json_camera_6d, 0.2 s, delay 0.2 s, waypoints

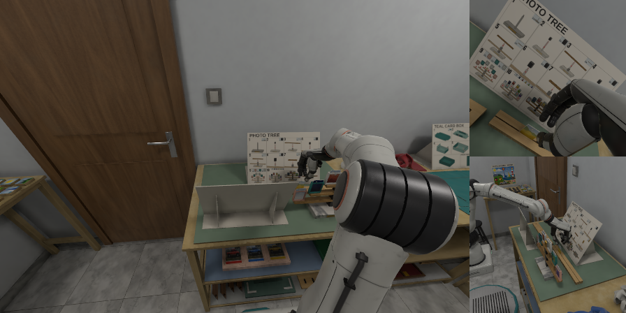R 363 98 808, 0 85 53, -7 -53 85, 20, tips 21 46 177, 33 87 178, 9 87 178, -14 57 94, -30 55 85. Base. Camera 636, 0 -85 -53
{"arm": {"position": [0.363, 0.098, 0.808], "rotation": [-0.997, 0.035, -0.065, -0.074, -0.528, 0.846], "gripper": 0.020, "thumb": [0.021, 0.046, 0.177], "index": [0.033, 0.087, 0.178], "middle": [0.009, 0.087, 0.178], "ring": [-0.014, 0.057, 0.094], "little": [-0.030, 0.055, 0.085]}, "base": [0.000, 0.000, 0.000]}

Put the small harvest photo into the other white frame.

{"arm": {"position": [0.357, 0.116, 0.819], "rotation": [-0.997, 0.036, -0.064, -0.073, -0.533, 0.843], "gripper": 0.019, "thumb": [0.021, 0.046, 0.177], "index": [0.034, 0.086, 0.178], "middle": [0.009, 0.087, 0.178], "ring": [-0.014, 0.057, 0.094], "little": [-0.030, 0.056, 0.084]}, "base": [0.000, 0.000, 0.000]}
